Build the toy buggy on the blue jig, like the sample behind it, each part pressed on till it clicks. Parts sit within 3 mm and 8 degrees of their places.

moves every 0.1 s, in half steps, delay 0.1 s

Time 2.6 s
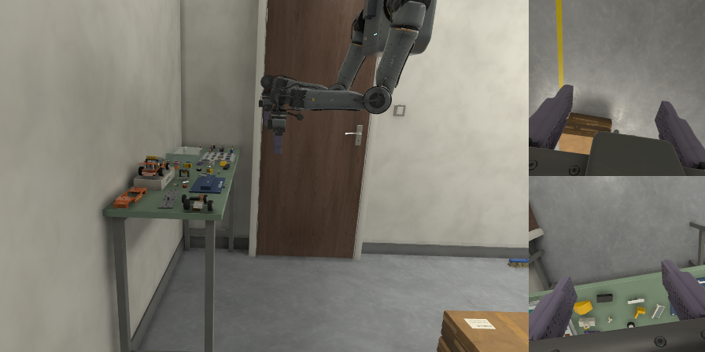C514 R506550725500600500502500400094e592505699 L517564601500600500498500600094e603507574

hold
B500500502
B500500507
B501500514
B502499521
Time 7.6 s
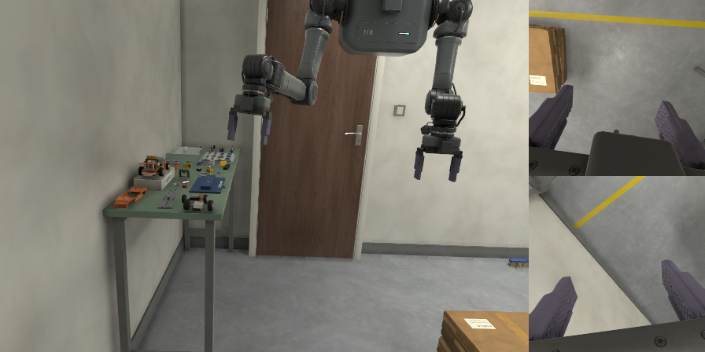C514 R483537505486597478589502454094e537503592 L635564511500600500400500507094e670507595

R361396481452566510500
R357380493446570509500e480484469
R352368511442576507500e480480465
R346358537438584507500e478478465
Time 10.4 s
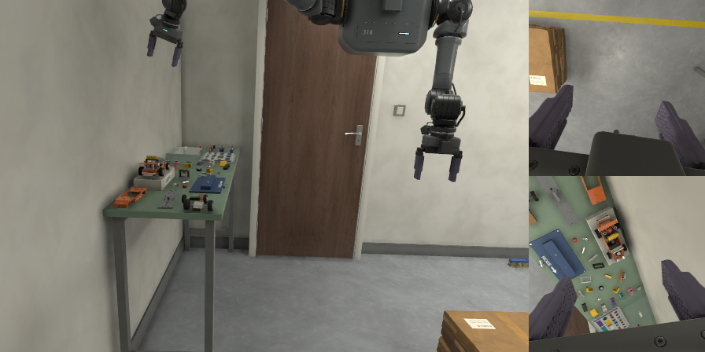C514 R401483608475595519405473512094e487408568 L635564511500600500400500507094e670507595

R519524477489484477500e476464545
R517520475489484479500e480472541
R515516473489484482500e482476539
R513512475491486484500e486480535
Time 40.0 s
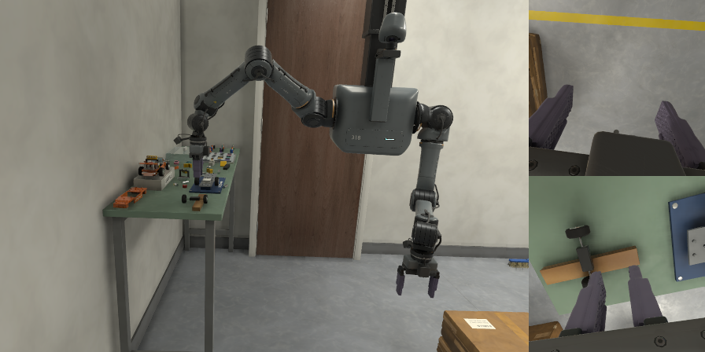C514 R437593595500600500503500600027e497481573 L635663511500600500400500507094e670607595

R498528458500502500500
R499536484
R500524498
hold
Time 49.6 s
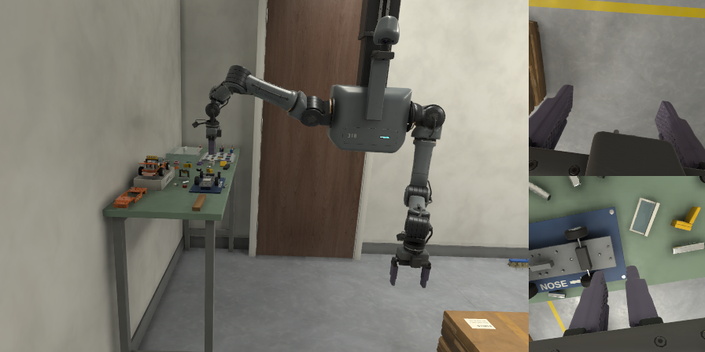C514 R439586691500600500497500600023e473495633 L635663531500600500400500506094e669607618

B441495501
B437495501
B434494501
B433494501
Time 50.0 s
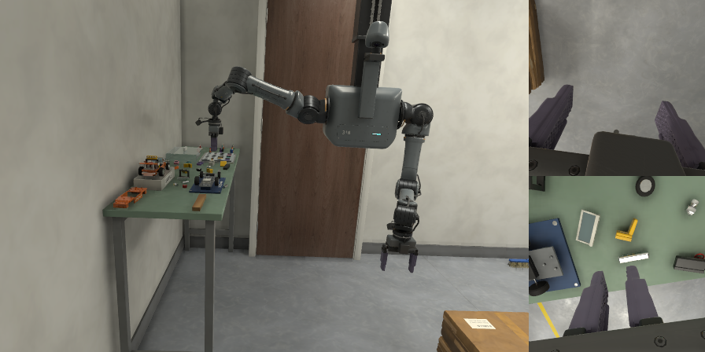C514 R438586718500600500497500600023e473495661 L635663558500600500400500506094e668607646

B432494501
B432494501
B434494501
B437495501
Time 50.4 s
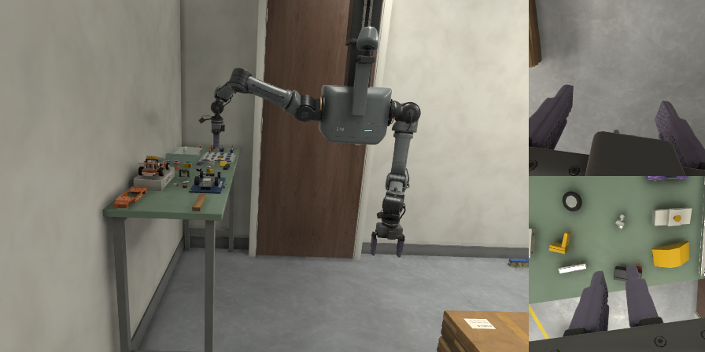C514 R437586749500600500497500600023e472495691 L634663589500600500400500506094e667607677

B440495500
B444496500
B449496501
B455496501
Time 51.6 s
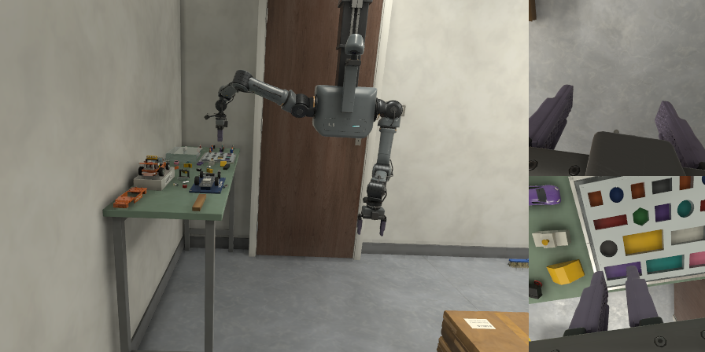C514 R435586793500600500496500600023e471495732 L633663634500600500400500505094e667607719

hold
hold
hold
R497494478498504496500
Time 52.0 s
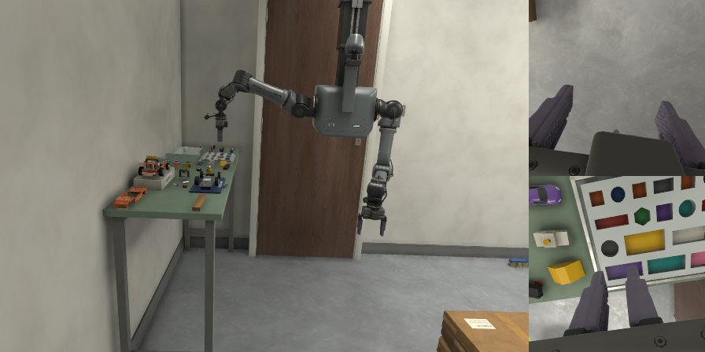C514 R435586793500600500496500600023e471495732 L633663634500600500400500505094e667607719

R492488454496510490494
R485492431493516486500
R484504413493520482500
R483514399493522480500
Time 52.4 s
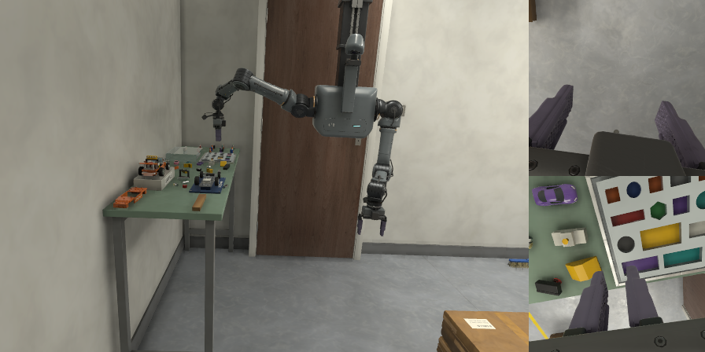C514 R433585781508600496506504600021e473491729 L633663634500600500400500505094e667607719

R481520393491522478500
R479520393493524476500
R479520393495524476500
R479522391495522476500
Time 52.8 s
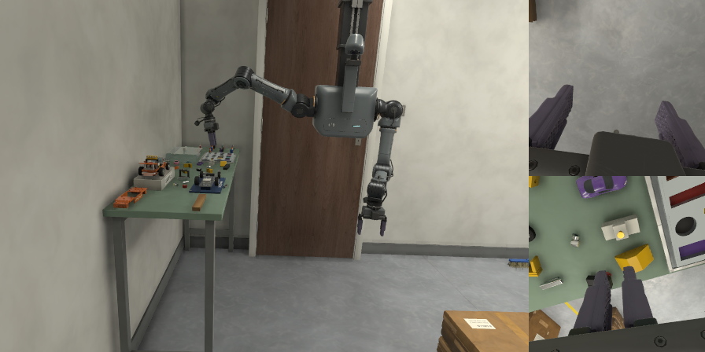C514 R428589758523596488524506597017e473491732 L633663634500600500400500505094e667607719

R481522393495522476500
R481524399497522478500
R484528407497520478500e478566543
R488534420497516482500e474598535
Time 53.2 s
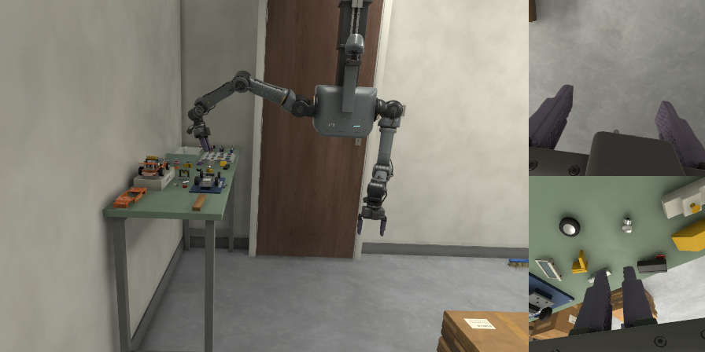C514 R424594734538591480541503591017e468501742 L633663634500600500400500505094e667607719

R495538438499512486500e481612521
R504540464500508492500e490576504
R509536482e497526488
R506522494
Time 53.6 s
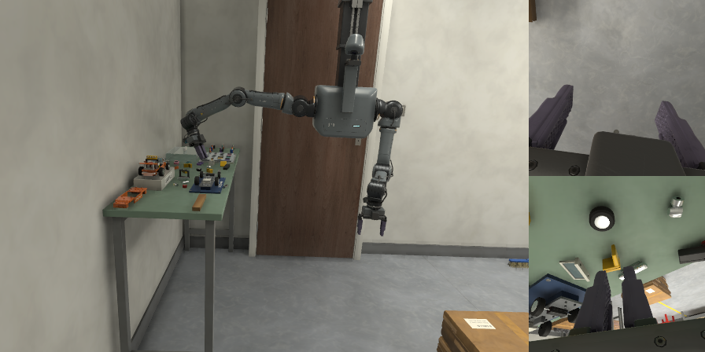C514 R423603723544587476547500588017e466517743 L633663634500600500400500505094e667608719

hold
hold
hold
R508514496
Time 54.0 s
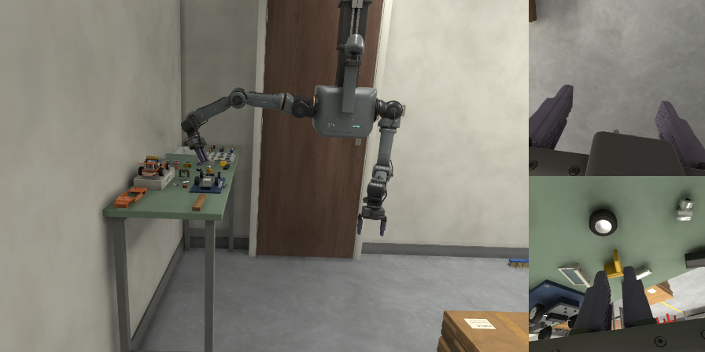C514 R424604722544587476548500588017e466517743 L633663634500600500400500505094e667608719

R514528491e501484482
R518534491500498498500
R518534491
R516532495
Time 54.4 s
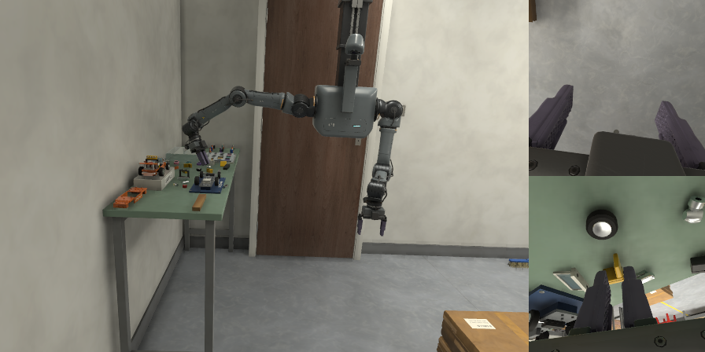C514 R427611721545586476547500588017e466516739 L633663634500600500400500505094e667607719

R512524493
R510518494
R508514496500498502500
R504508500
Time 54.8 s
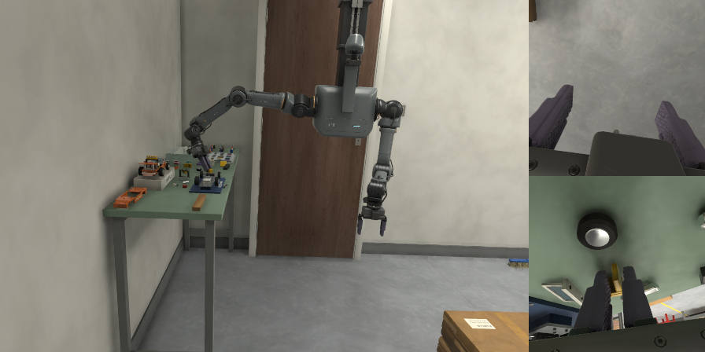C514 R430616719545586476547500588017e466515736 L633663634500600500400500505094e667607719

R500502500
hold
R500500500500500500483
hold
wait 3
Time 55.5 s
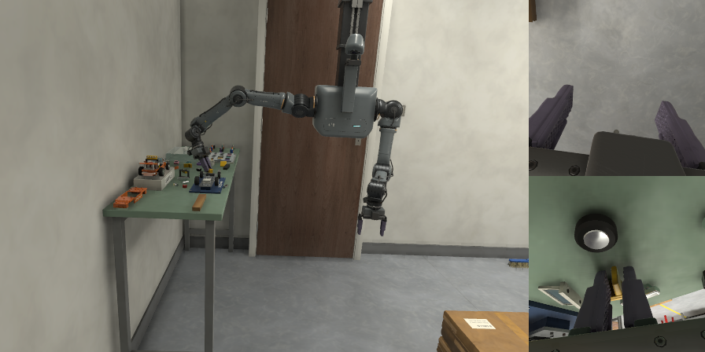C514 R430616719544587477546500589016e466515735 L633663634500600500400500505094e667607719

hold
hold
hold
hold
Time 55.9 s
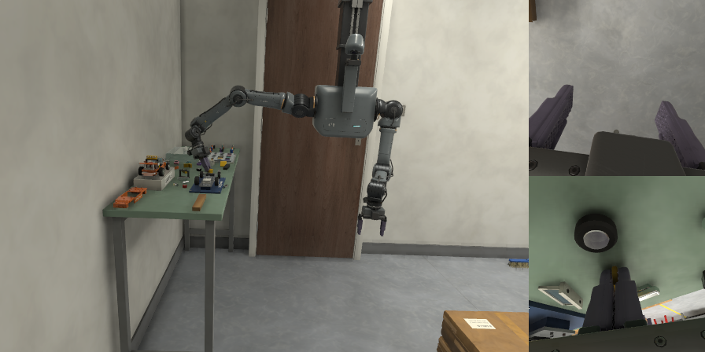C514 R430616719544587477546500589006e466515735 L633663634500600500400500505094e667607719

hold
R500478500
R500456500502500502500
R498446498509502516500
R500448498516502531500
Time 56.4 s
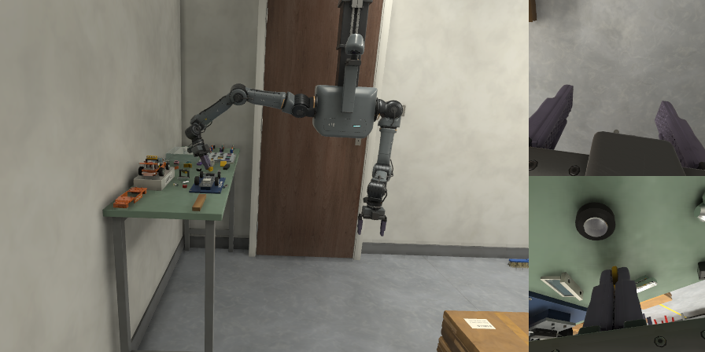C514 R430610719542588478547500588006e468506729 L633663635500600500400500505094e667607719

R502468496522504545500
R502490498529504555500
R502500502531504559500
R500500502531504561500
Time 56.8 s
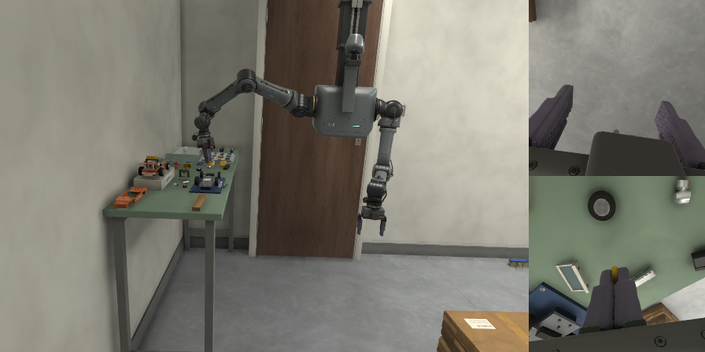C514 R430604719507600495549502587006e486493695 L633663634500600500400500505094e667607719

R500500502531504561500
R502496502529504561500
R502494500527504563500
R502494500527504563500
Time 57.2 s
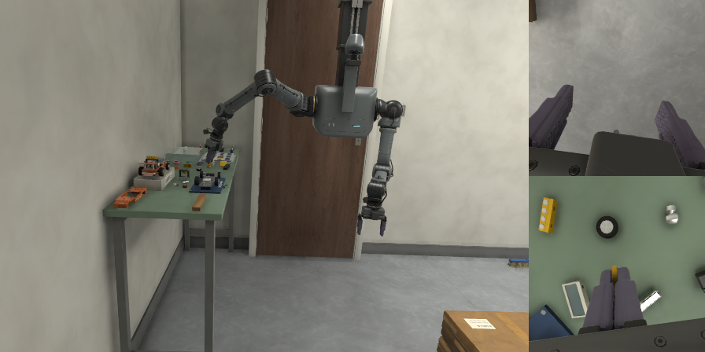C514 R430604719461591517550505586006e512500670 L633663634500600500400500505094e667607719

R504494498527504559500
R504498496523502555500
R504512498518502547500
R502526498514502535500
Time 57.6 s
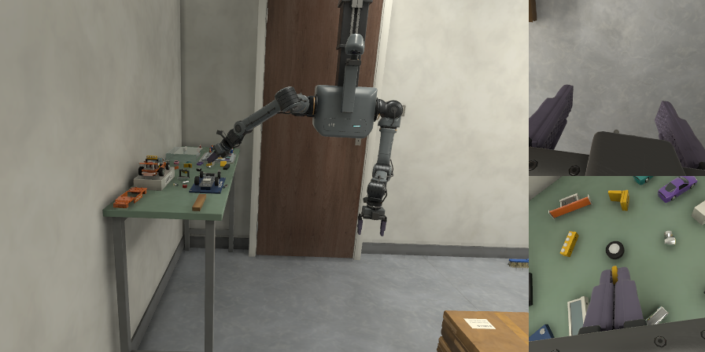C514 R431603719428561533548509587005e535523658 L633663634500600500400500505094e667607719

R500534498509502520500
R500534500
R498520500500500502500
hold
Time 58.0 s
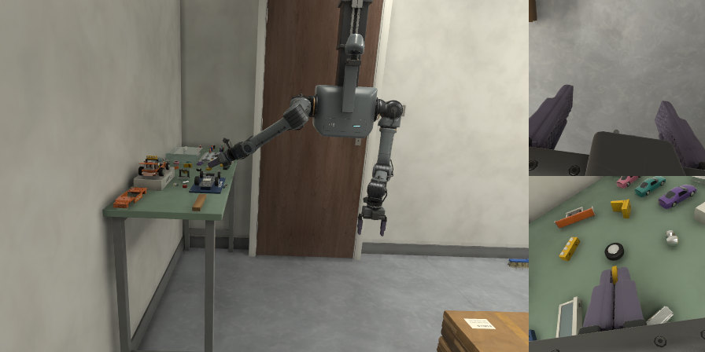C514 R431610719422550537548511587005e538534658 L633663634500600500400500505094e667607719

hold
hold
R500506500
R498510500500500502500
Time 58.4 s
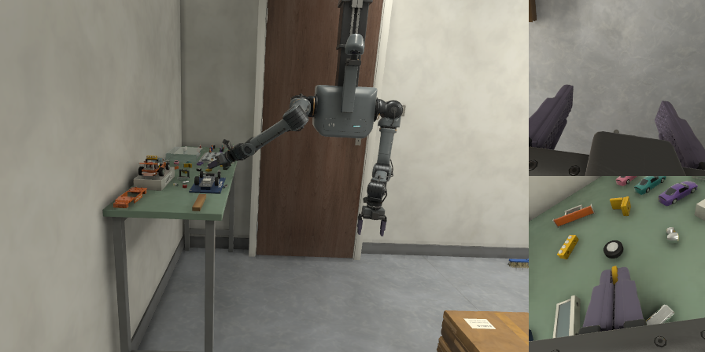C514 R431611719421550537548511587005e538534658 L633663634500600500400500505094e667607719

R500510500
R500510500
R500508500
R500506500
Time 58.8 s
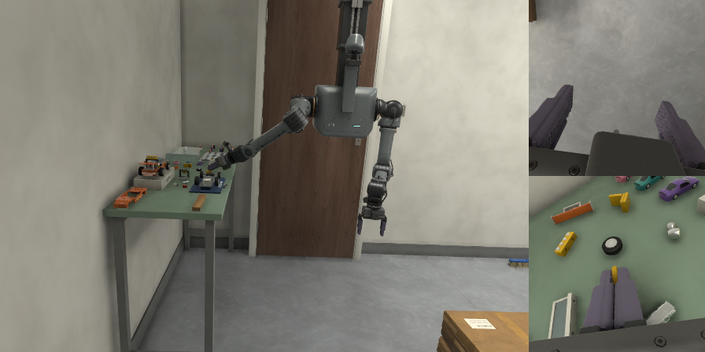C514 R431613719421549537548511587005e538536658 L633663634500600500400500505094e667607719

hold
hold
R500502500
R500500500500500500510
R500500500500500500509
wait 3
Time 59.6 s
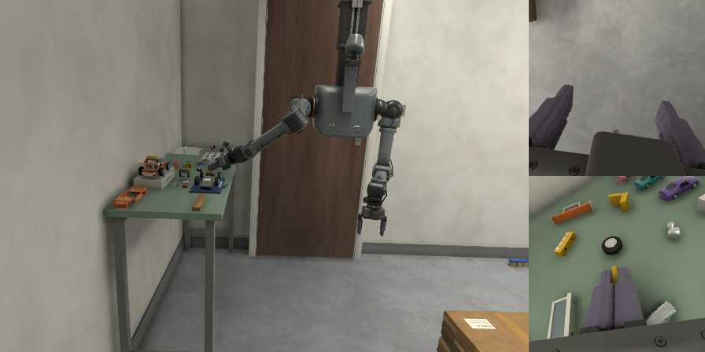C514 R431613719421549537548511587015e538537658 L633663634500600500400500505094e667607719

hold
R504498498
R518486491
R533474486498500496500
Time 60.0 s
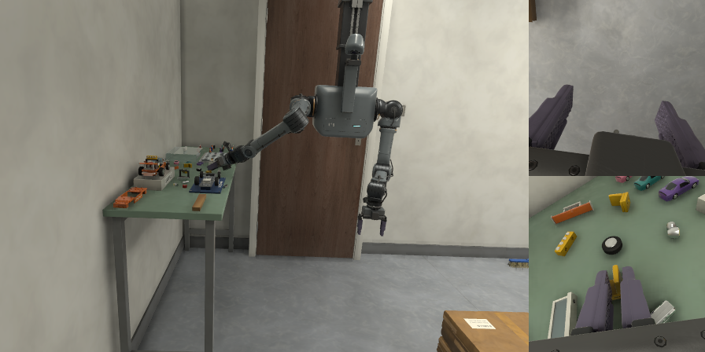C514 R432611718421549537548511587014e540535658 L633663634500600500400500505094e667607719

R529466489491498480500
R514462495482498463503e450374504
R496464504476496453500
R486470509473494447500
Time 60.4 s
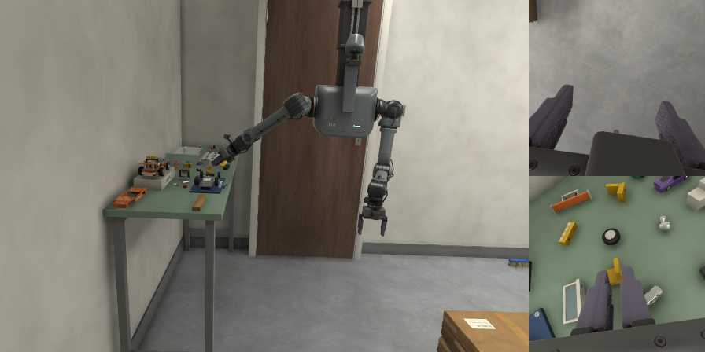C514 R436604717434570528549510587014e532512659 L633663634500600500400500505094e667607719

R487474513471494445500
R488474511469492445500
R490474508471492447500
R490476508474494449500
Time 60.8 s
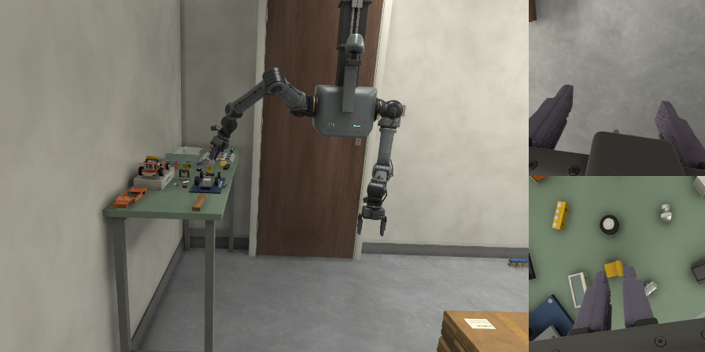C514 R434598719467594507548510587017e506490677 L633663634500600500400500505094e667607719

R490482508476494457500
R492492508478494465500
R496512504487498477500
R498528500493500488500
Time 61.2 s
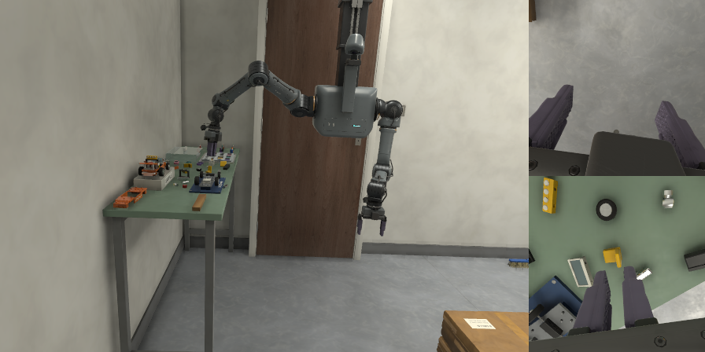C514 R432597720493599492548511587017e491486694 L633664635500600500400500505094e667607719

R500522496
hold
hold
hold
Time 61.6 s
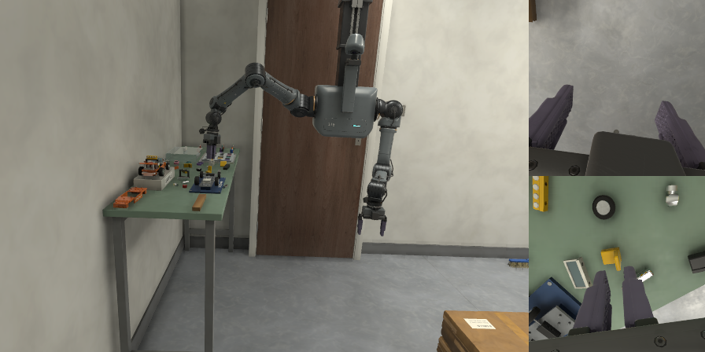C514 R432599720495599490548511587017e489488696 L633663634500600500400500505094e667607719

R498516498
R498534498
R498540498
R498538498500498502500
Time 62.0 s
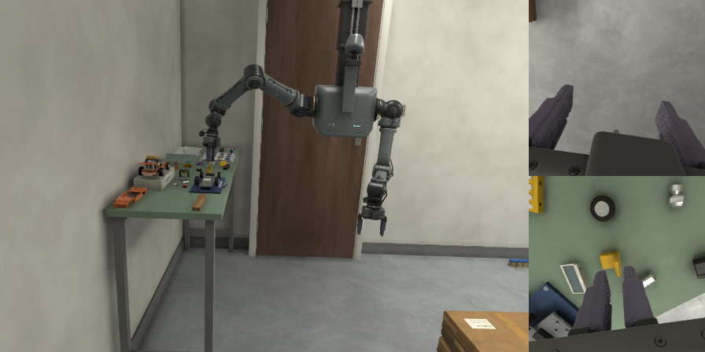C514 R431605720495599490548511587017e487491696 L633663634500600500400500505094e667607719

R498534496
R498530496
R500524498
R500516500
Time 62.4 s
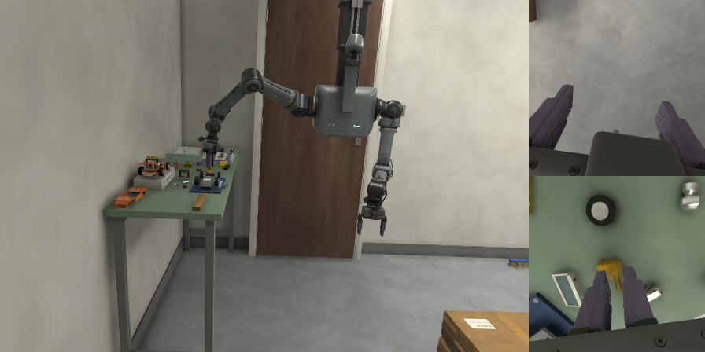C514 R431612719495599490547511587017e484495696 L633663634500600500400500505094e667607719

R498508498
hold
R500500500
R500500502500500500482
hold
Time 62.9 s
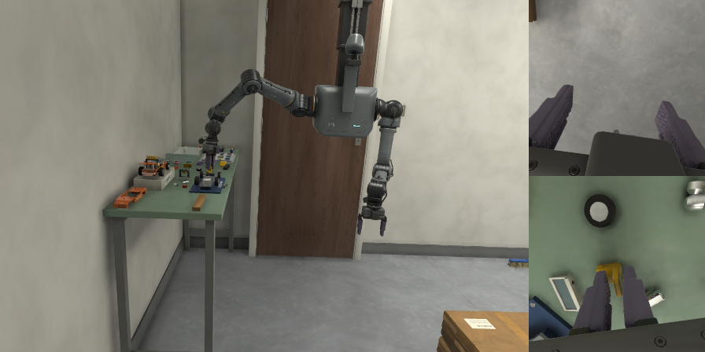C514 R431613719494599490547511587017e484496696 L633663634500600500400500505094e667607719

R500500500
hold
hold
hold
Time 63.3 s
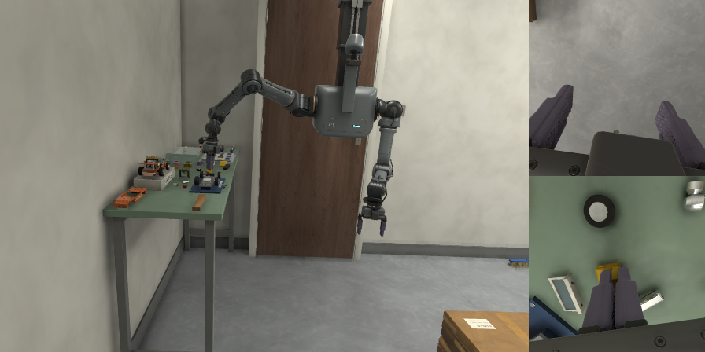C514 R431613719494599490547511587005e484496696 L633663634500600500400500505094e667607719

hold
hold
R500478500
R500456498502498500500
R501442486502482500500
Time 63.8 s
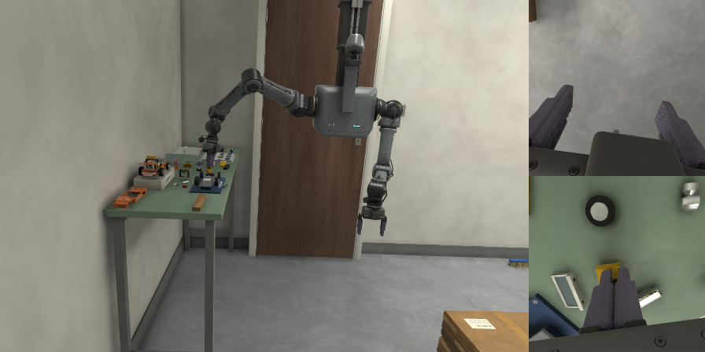C514 R431608719494599491547511588005e486493695 L633663634500600500400500505094e667607719

R503440476504464502500
R502452466506448504500
R502470458506438504500
R504482456506434504500
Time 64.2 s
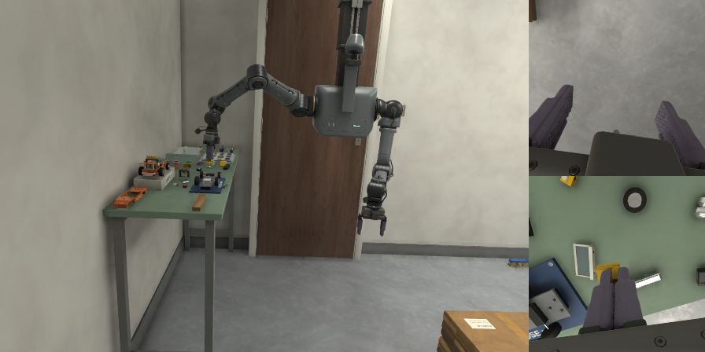C514 R431598711495600493511508599005e493490689 L633663634500600500400500505094e667607719

R504488456506434504500e525506473
R504490454506434502500
R502492454506434502500
R502494454506434502500
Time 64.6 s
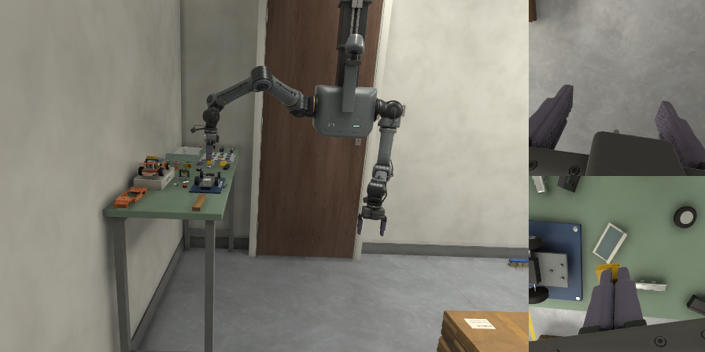C514 R432595701496600495460503592005e498493683 L633663634500600500400500505094e667607719

R504496456506434502500
R504496456506434502500
R502496456506432502500
R502496456506432500500
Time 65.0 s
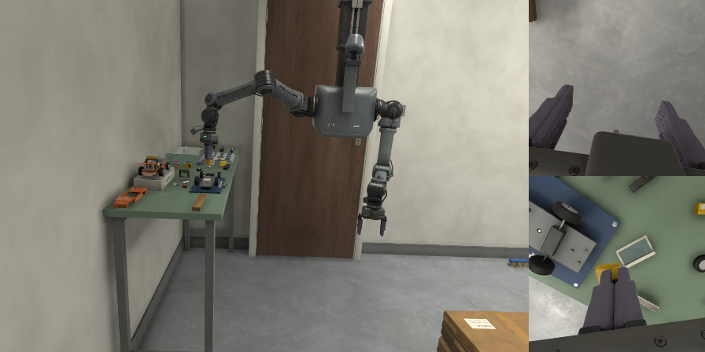C514 R433595691496600499420498560005e502497677 L633663634500600500400500505094e667607719

R504496454504434498500
R504496456504434498500
R502494456504434500500
R502496456506434500500e510504492
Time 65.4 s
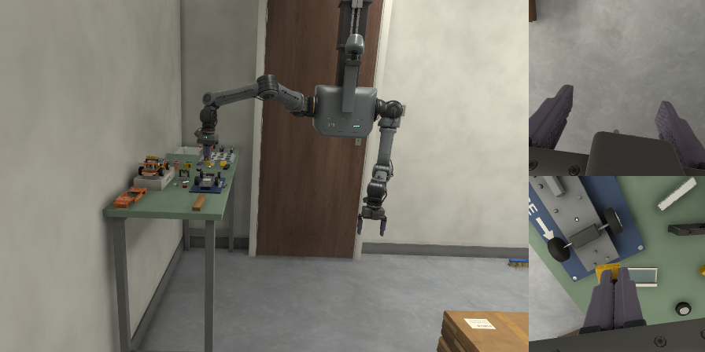C514 R433593681497600501401497512005e505502673 L633663634500600500400500505094e667607719

R504496454506434498500e506494498
R504494454504434496500e504500498
R502496456504432496500e502500500
R502496456504432496500e500502500
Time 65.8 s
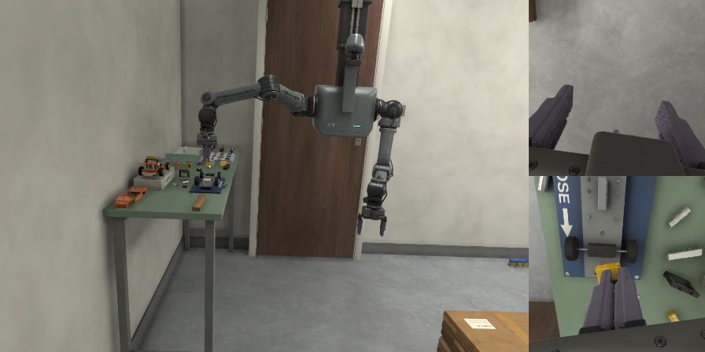C514 R434593671498600504408500461005e506501673 L633663634500600500400500505094e667607719

R504496456504434496500e500502500
R504498456506434496500e500502500
R502498454506434496500e492506502
R502502456504434494500e490506504
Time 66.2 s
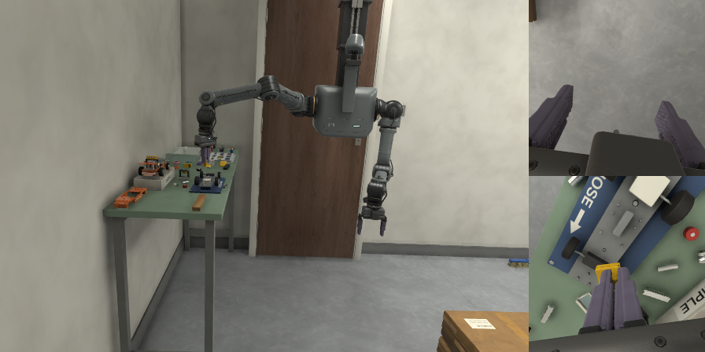C514 R434592661499600508440505420005e505502673 L633663634500600500400500505094e667607719

R504504458504434494500e486510505
R504510458504436494500e484512507
R504516460504442494500e482520507
R500524468502452494500e482530505
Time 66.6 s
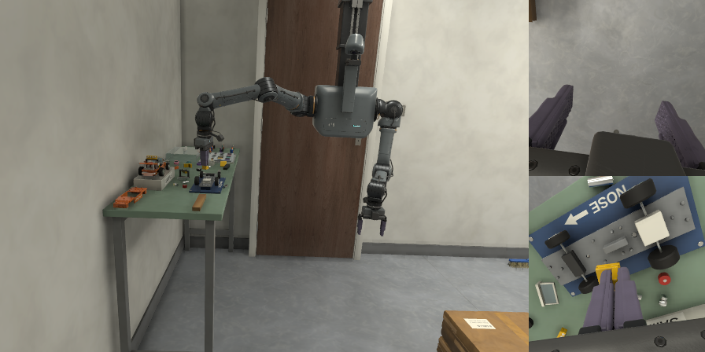C514 R435594652500599510484510402005e502506674 L633663634500600500400500505094e667607719

R501534474502462496500
R501540486500480498500
R502536496
R500520500500500500500
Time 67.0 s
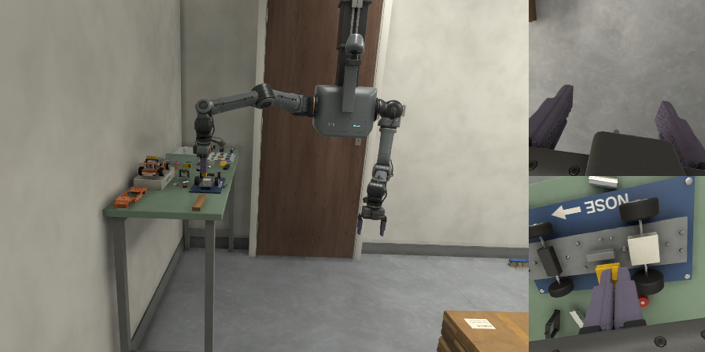C514 R435602648500599511502511401005e499512674 L633663634500600500400500505094e667607719

R498506500
hold
hold
R502504500
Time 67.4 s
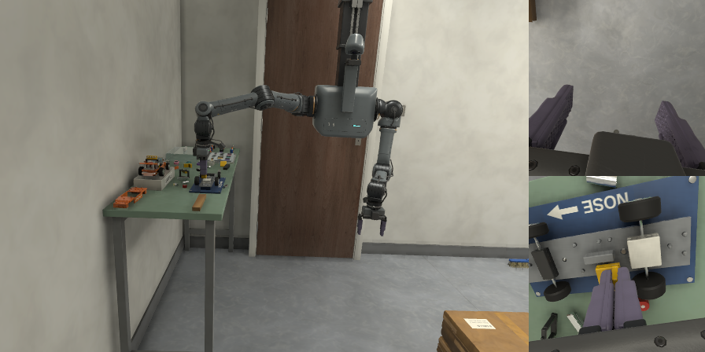C514 R435603648500599511502511401005e499513675 L633663634500600500400500505094e667607719

R502506500498500500500
R502508500
R500510502
R500510500
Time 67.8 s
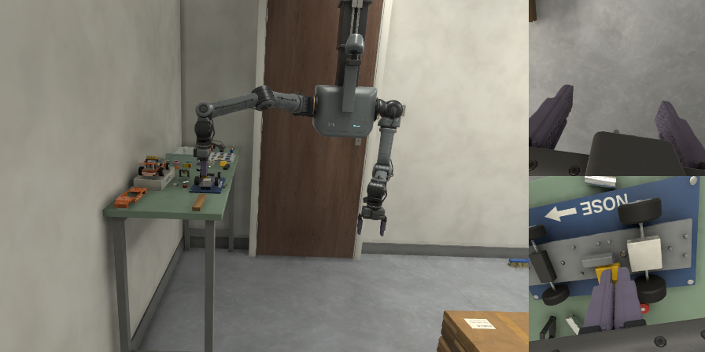C514 R435604648500599510502510401005e500514674 L633663634500600500400500505094e667607719

R500508500
R500506500
hold
hold
R500512502
